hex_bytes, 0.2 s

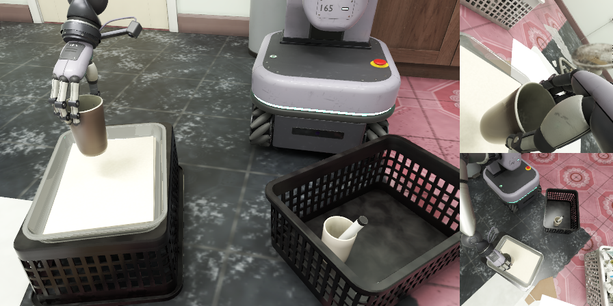R -260 318 571, -1 100 -7, -19 -7 -98, 61, tips 13 5 105, 18 80 105, 3 79 105, -10 75 102. Camera 636, 0 59 81, 100 0 0

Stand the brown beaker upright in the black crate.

8F77EB7618008008006C4800800800800800800800800800800800800
